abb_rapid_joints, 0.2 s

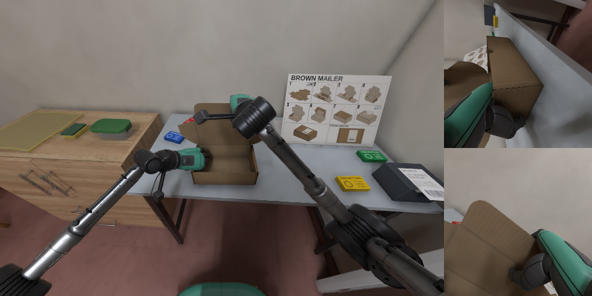R joints 49 17 -41 117 -5 -87 44, 576 -43 199, 48 0 -88, 88 1 48, 20, tips 15 30 124, 21 63 125, 4 65 124, -13 66 122, -28 68 109. L joints 26 35 -30 112 50 -52 -69, 543 95 21, 69 1 -72, -1 100 1, 3, tips 14 -37 124, 21 -55 124, 4 -55 123, -12 -56 121, -27 -58 109. Torso joints 215. Base. Head 0 34. Camera 154 -1 469, 73 0 -69, 0 -100 0
T_ROB_R: MoveAbsJ [49.1,17.1,-41.3,117.2,-4.6,-86.9,43.9], vmax, fine, tool0;
T_ROB_R: g_MoveTo 19.6;
T_ROB_R: Set_thumb [15.2,29.7,123.6];
T_ROB_R: Set_index [21.1,63.1,124.8];
T_ROB_R: Set_middle [4.1,65.4,124.4];
T_ROB_R: Set_ring [-12.8,65.7,121.6];
T_ROB_R: Set_little [-27.9,67.9,109.5];
T_ROB_L: MoveAbsJ [26.5,35.4,-29.6,111.6,50.3,-52.3,-69.5], vmax, fine, tool0;
T_ROB_L: g_MoveTo 3.4;
T_ROB_L: Set_thumb [14.1,-36.7,123.7];
T_ROB_L: Set_index [20.9,-54.7,124.4];
T_ROB_L: Set_middle [3.9,-55.5,123.5];
T_ROB_L: Set_ring [-12.5,-55.7,120.9];
T_ROB_L: Set_little [-27.5,-57.6,108.6];
Set_torso [215.4];
Set_base [0.0,0.0,0.0];
Set_head [-0.1,34.4];

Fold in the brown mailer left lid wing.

T_ROB_R: MoveAbsJ [47.5,18.5,-42.8,116.8,-9.8,-80.5,46.4], vmax, fine, tool0;
T_ROB_R: g_MoveTo 26.9;
T_ROB_R: Set_thumb [15.3,25.1,124.3];
T_ROB_R: Set_index [21.1,68.1,125.1];
T_ROB_R: Set_middle [4.1,67.0,124.8];
T_ROB_R: Set_ring [-12.8,68.7,121.6];
T_ROB_R: Set_little [-27.9,70.6,109.5];
T_ROB_L: MoveAbsJ [25.0,35.4,-30.1,110.3,49.7,-49.2,-71.7], vmax, fine, tool0;
T_ROB_L: g_MoveTo 0.0;
T_ROB_L: Set_thumb [20.3,-72.7,104.8];
T_ROB_L: Set_index [20.0,-37.3,116.2];
T_ROB_L: Set_middle [4.4,-49.7,120.7];
T_ROB_L: Set_ring [-11.3,-51.7,119.2];
Set_torso [214.6];
Set_base [0.1,0.1,0.0];
